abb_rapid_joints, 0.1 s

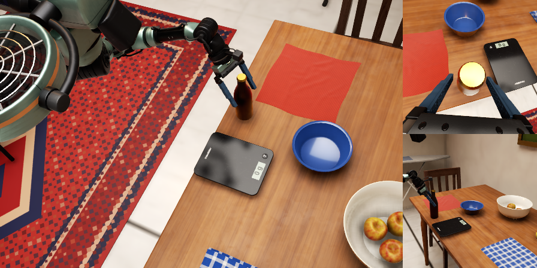R joints -122 52 90 118 -70 -77 -152, 369 244 868, 51 -18 -84, -33 -95 0, 80. Torso joints 569. Camera 735 -452 1957, -34 40 -85, 89 44 -14
MoveAbsJ [-122.3,51.6,90.5,117.9,-70.4,-77.4,-152.0], vmax, fine, tool0;
g_MoveTo 79.9;
Set_torso [569.5];

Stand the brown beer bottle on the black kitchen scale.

MoveAbsJ [-123.4,50.0,92.6,116.6,-68.7,-76.1,-150.2], vmax, fine, tool0;
